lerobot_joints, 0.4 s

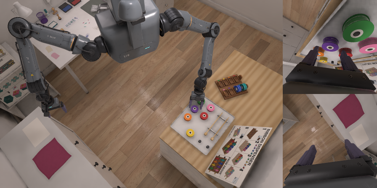R joints 39 134 -81 127 -39 3 -88, 151 -613 350, 13 -11 -99, -5 -99 11, 94. L joints 1 59 -48 98 -15 -17 49, 390 303 54, 47 -31 -83, 55 84 0, 72. Torso joints 767. Base. Camera 796 -177 1472, -43 9 -90, 38 92 -9
{"right_j1.pos": 39.3, "right_j2.pos": 134.2, "right_j3.pos": -80.5, "right_j4.pos": 126.6, "right_j5.pos": -39.0, "right_j6.pos": 3.4, "right_j7.pos": -87.6, "right_grip.pos": 100, "left_j1.pos": 0.9, "left_j2.pos": 59.3, "left_j3.pos": -48.2, "left_j4.pos": 97.7, "left_j5.pos": -14.7, "left_j6.pos": -16.9, "left_j7.pos": 49.0, "left_grip.pos": 76, "t1.pos": 766.6, "forward.pos": 0.0, "left.pos": 0.0, "turn_left.pos": 0.0}

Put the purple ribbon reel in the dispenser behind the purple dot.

{"right_j1.pos": 39.3, "right_j2.pos": 134.2, "right_j3.pos": -80.5, "right_j4.pos": 126.6, "right_j5.pos": -39.0, "right_j6.pos": 3.4, "right_j7.pos": -87.6, "right_grip.pos": 100, "left_j1.pos": 2.1, "left_j2.pos": 55.2, "left_j3.pos": -49.2, "left_j4.pos": 91.9, "left_j5.pos": -14.1, "left_j6.pos": -15.2, "left_j7.pos": 46.2, "left_grip.pos": 70, "t1.pos": 766.7, "forward.pos": 0.1, "left.pos": -0.3, "turn_left.pos": 0.0}
